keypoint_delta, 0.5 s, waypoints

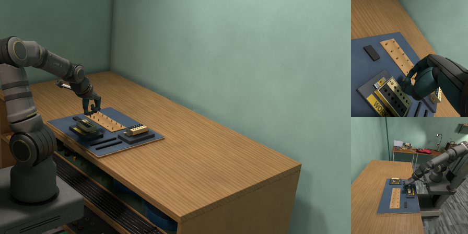R -233 770 1794, 0 100 1, 61 -1 79, 0, tips 15 33 90, 16 45 91, 5 36 58. Base. Camera 843, 4 38 92, 100 -10 0

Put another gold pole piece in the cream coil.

R485510490501500499501500499t500503499i500498499m500500500 B500500500
